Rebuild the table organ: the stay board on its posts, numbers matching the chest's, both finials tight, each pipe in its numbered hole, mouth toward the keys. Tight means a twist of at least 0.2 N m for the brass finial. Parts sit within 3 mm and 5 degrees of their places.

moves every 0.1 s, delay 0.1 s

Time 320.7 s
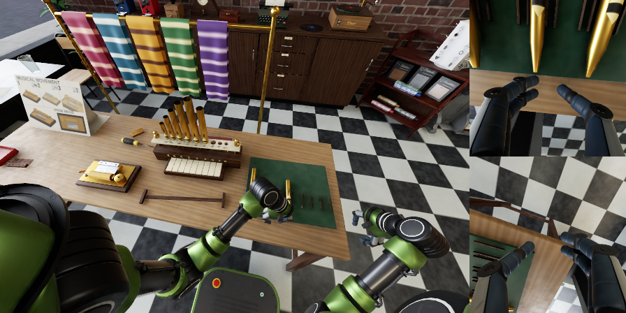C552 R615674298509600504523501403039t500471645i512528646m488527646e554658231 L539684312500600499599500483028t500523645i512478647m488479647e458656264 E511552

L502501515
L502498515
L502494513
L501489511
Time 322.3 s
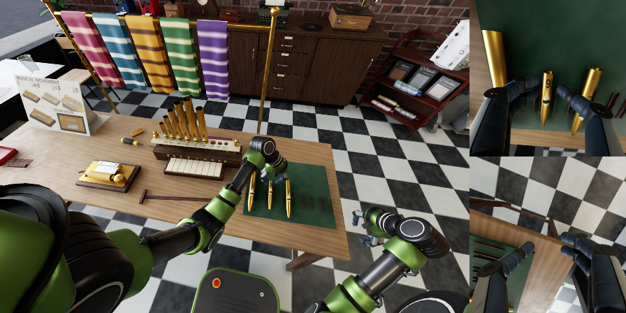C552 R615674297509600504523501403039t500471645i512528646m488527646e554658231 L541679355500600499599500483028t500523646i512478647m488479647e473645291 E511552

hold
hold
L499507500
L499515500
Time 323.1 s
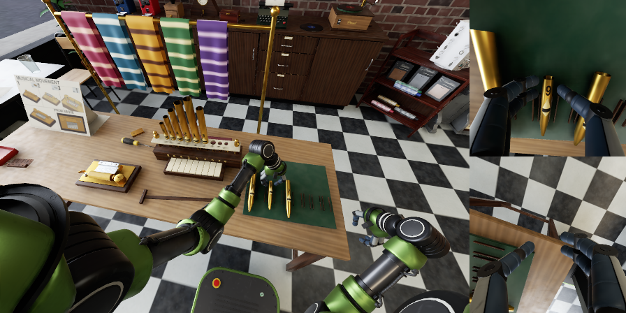C552 R615674297509600504523501403039t500471645i512528646m488527646e554658231 L541684355500600499599500483028t500523645i512478647m488479647e473646291 E511552

L499504499
hold
hold
Lt500495500i500506500m500506500
hold
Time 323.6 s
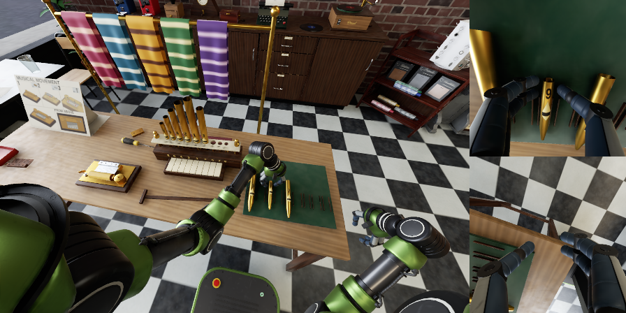C552 R615674297509600504523501403039t500471645i512528646m488527646e554658231 L541686355500600500599500483027t500523646i512479647m488479647e473646290 E511552

Lt500495500i500506500m500506500
Lt500495500i500506500m500507499
Lt500495500i500506500m500508499
Lt500500499i500501500m500508499
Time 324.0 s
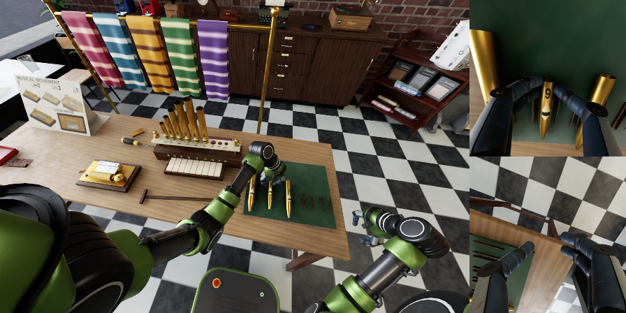C552 R615674297509600504523501403039t500471645i512528646m488527646e554658231 L541685355500600500599500483017t500517646i512485647m488482648e473646291 E511552

Lt500501499i500501499m500503499
Lt500488495i500511495m500509496
Lt500476489i500519492m500516493
Lt500469483i500525489m500523489
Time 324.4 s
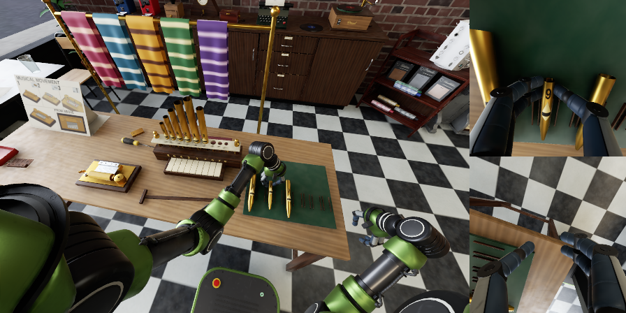C552 R615674297509600504523501403039t500471645i512528646m488527646e554658231 L541686355500600500599500483013t500515645i512486646m488486647e473646290 E511552

Lt500471484
Lt500472485
Li500525488
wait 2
L496484501503500499500
L491469504507500499500
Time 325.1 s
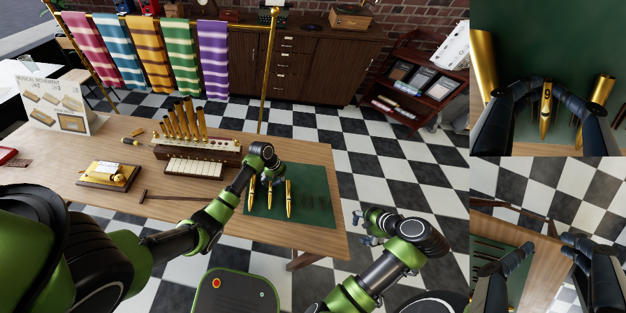C552 R615674297509600504523501403039t500471645i512528646m488527646e554658231 L541686355500600500599500483012t500514644i512486647m488486646e473646290 E511552

L483457509513500498500
L477456512518500497500
L472457515521500497500
L471458516523500496500
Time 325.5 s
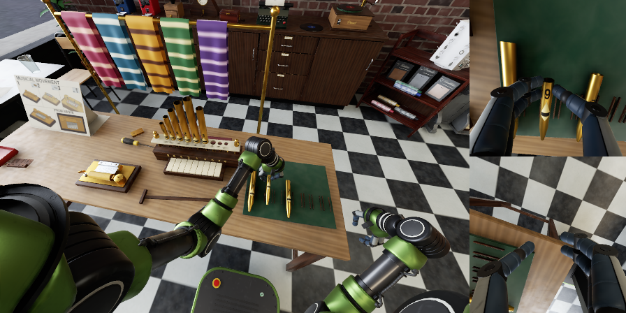C552 R615674297509600504523501403039t500471645i512528646m488527646e553658231 L537674358502599512599500483012t500514644i512486647m488486646e470648288 E511552

L471459517524499497500
L471459516524499497500
L470459516524500497500
L470460516523500497500
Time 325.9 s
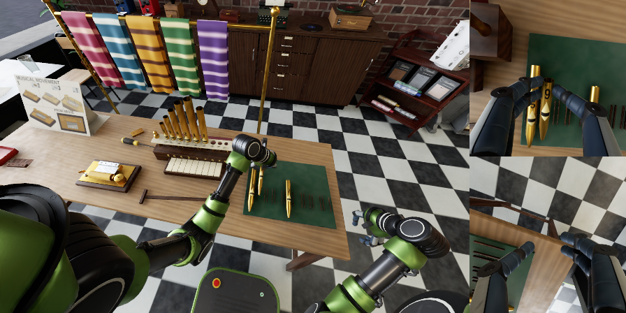C552 R615674297509600504523501403039t500471645i512528646m488527646e554658231 L527659365507591541599500484012t500514644i512486647m488486646e464652282 E511552

L471460517523500496500
L471461517523499496500
L471461517524499496500
L471463517524499497500
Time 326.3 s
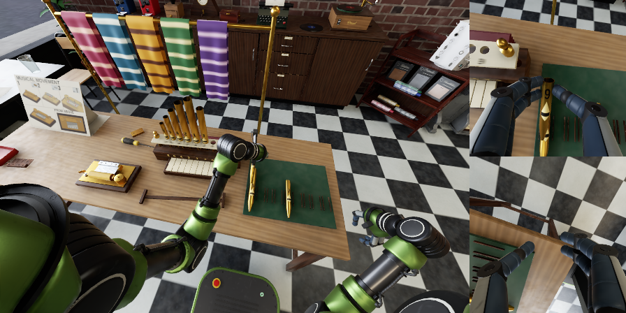C552 R615674297509600504523501403039t500471645i512528646m488527646e554658231 L518647371511579561599499483012t500514644i512486647m488486646e460653279 E511552

L471464517524500497500
L471466517524500497500
L470468517524500497500
L471471517524499496500
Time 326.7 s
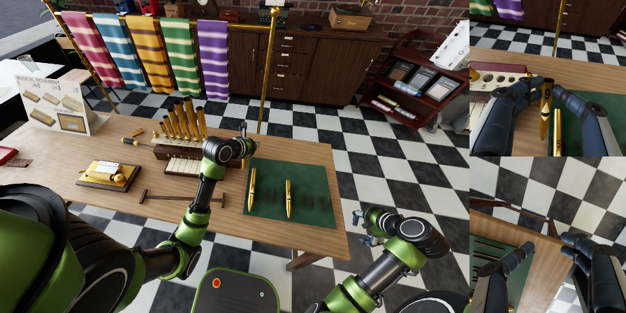C552 R615674298509600504523501403039t500471645i512528646m488527646e554658231 L509635378513559580599500484012t500514644i512486647m488486646e455655275 E511552

L471475517524499496500
L471479517524500496500t500473486m500524488
L471487518524500497500
L471494518524500497500
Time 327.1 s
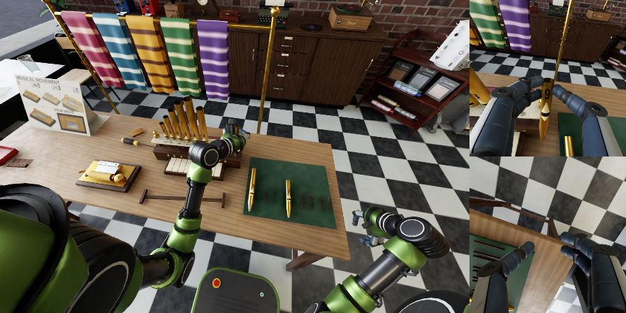C552 R615674298509600504523501403039t500471645i512528646m488527646e554658231 L500626384515535592599500484012t500514644i512486647m488486646e451656269 E511552

L471500518524499496500
L472503517523499496500
L479503512517499497500
hold
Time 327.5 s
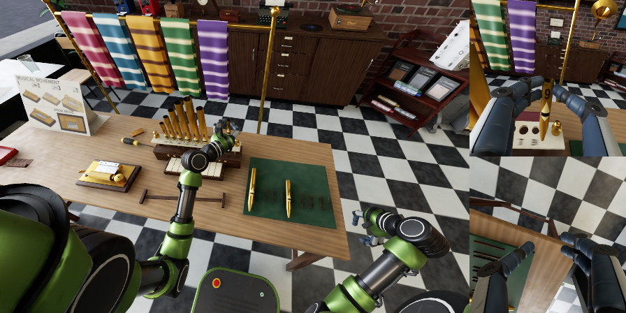C552 R615674298509600504523501403039t500471645i512528646m488527646e554658231 L491624391517508598599500483012t500514644i512486647m488486646e448657263 E511552

L495500501
hold
hold
hold
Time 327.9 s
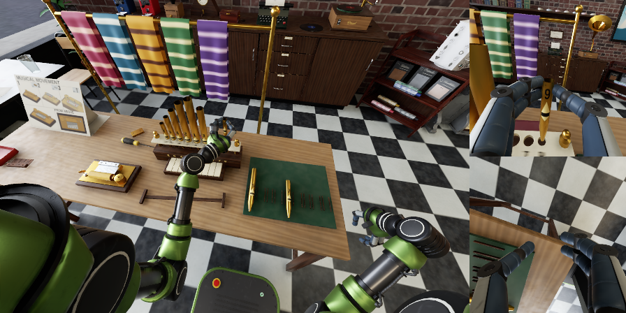C552 R615674298509600504523501403039t500471645i512528646m488527646e554658231 L488624392516500599599500484012t500514644i512486647m488486646e447657262 E511552

L501502502500499500500
L501506505501499501500
L501514504
L500522502
L500532500500499500500
